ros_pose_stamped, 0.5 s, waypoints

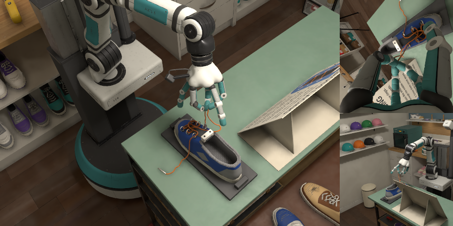R 625 34 218, 36 -23 -90, 0 97 -24, 0, tips 0 -6 135, 89 -29 145, 4 4 136, -7 4 134, -89 -29 145. Base. Camera 1087 -420 1114, -48 33 -81, 66 75 -8
pose: {position: {x: 0.6249, y: 0.0342, z: 0.2182}, orientation: {x: -0.020, y: 0.975, z: -0.120, w: 0.183}}
gripper: {position: 0.0000}
thumb: {thumb_x: 0.0000, thumb_y: -0.0063, thumb_z: 0.1351}
index: {index_x: 0.0892, index_y: -0.0291, index_z: 0.1448}
middle: {middle_x: 0.0039, middle_y: 0.0041, middle_z: 0.1357}
ring: {ring_x: -0.0069, ring_y: 0.0045, ring_z: 0.1338}
little: {little_x: -0.0888, little_y: -0.0291, little_z: 0.1453}
base: {forward: 0.0000, left: 0.0000, turn_left: 0.000}

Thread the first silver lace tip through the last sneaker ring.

pose: {position: {x: 0.6251, y: 0.0342, z: 0.2147}, orientation: {x: -0.020, y: 0.975, z: -0.120, w: 0.183}}
thumb: {thumb_x: 0.0000, thumb_y: 0.0046, thumb_z: 0.1255}
index: {index_x: 0.0889, index_y: -0.0290, index_z: 0.1449}
middle: {middle_x: -0.0038, middle_y: -0.0046, middle_z: 0.1277}
ring: {ring_x: 0.0010, ring_y: -0.0011, ring_z: 0.1270}
little: {little_x: -0.0885, little_y: -0.0290, little_z: 0.1454}
base: {forward: 0.0001, left: -0.0001, turn_left: 0.000}
